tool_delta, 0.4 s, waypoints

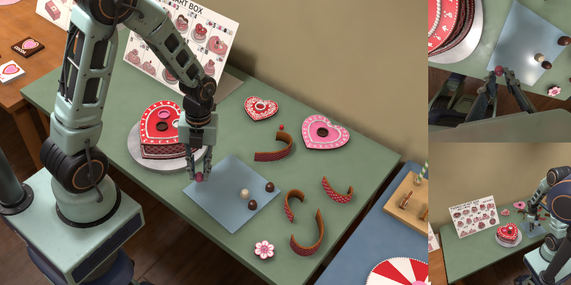R -46 989 784, -2 99 -13, 99 0 -11, 24. Base. Camera 1074, 0 74 67, 100 1 0

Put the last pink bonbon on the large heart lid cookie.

R614420427501500506499 B500500500
